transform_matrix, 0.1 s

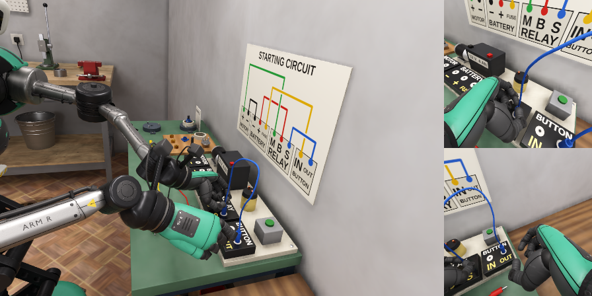R 617 -269 102, 41 54 -73, 80 -60 1, 9, tips 18 30 106, 18 64 108, 6 44 74, -10 40 66, -21 39 60. L 677 -142 61, 56 -39 -73, -57 -82 -1, 0, tips 20 -36 105, 20 -55 107, 6 -43 71, -10 -40 63, -21 -39 57. Base. Camera 507 -683 482, 23 88 -41, 97 -21 9
right matrix: 0.434 0.802 0.410 0.617 0.593 -0.597 0.540 -0.269 0.678 0.008 -0.735 0.102; gripper: 0.009; thumb: 0.018 0.030 0.106; index: 0.018 0.064 0.108; middle: 0.006 0.044 0.074; ring: -0.010 0.040 0.066; little: -0.021 0.039 0.060
left matrix: 0.596 -0.572 0.563 0.677 -0.421 -0.820 -0.388 -0.142 0.684 -0.006 -0.730 0.061; gripper: 0.000; thumb: 0.020 -0.036 0.105; index: 0.020 -0.055 0.107; middle: 0.006 -0.043 0.071; ring: -0.010 -0.040 0.063; little: -0.021 -0.039 0.057
base: 0.000 0.000 0.000

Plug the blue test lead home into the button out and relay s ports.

right matrix: 0.436 0.801 0.410 0.618 0.592 -0.598 0.540 -0.270 0.678 0.007 -0.735 0.101; index: 0.018 0.064 0.107; middle: 0.006 0.044 0.075; little: -0.022 0.039 0.059
left matrix: 0.603 -0.573 0.555 0.677 -0.422 -0.819 -0.388 -0.143 0.677 -0.001 -0.736 0.045; thumb: 0.019 -0.044 0.102; index: 0.021 -0.046 0.104; middle: 0.006 -0.043 0.069; ring: -0.010 -0.040 0.061; little: -0.020 -0.040 0.055
